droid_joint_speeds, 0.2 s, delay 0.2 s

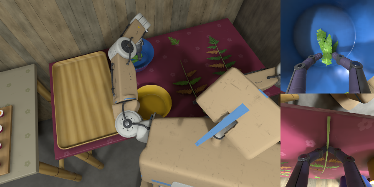R joints 112 -5 -104 118 -68 -17 87, 343 14 17, 34 24 -91, -57 82 0, 0, tips 0 -8 145, 0 8 146. L joints 114 24 -132 48 -69 30 -35, 556 403 40, 12 4 -99, 86 49 12, 24, tips 0 20 146, 0 -20 147. Torso joints 330. Base. Camera -167 151 949, 45 17 -88, 25 -97 -6

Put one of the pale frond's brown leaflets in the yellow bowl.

[0.00, 0.00, 0.00, 0.00, 0.00, 0.00, 0.00, 1.00, 0.000, 0.000, 0.000, 0.000, 0.000, 0.000, 0.37, -0.17, 0.17, 0.18, -0.40, 0.09, 0.18, 0.77, 0.000, 0.000, 0.000, 0.000, 0.000, 0.000, 0.000, 0.000, 0.000, 0.00]
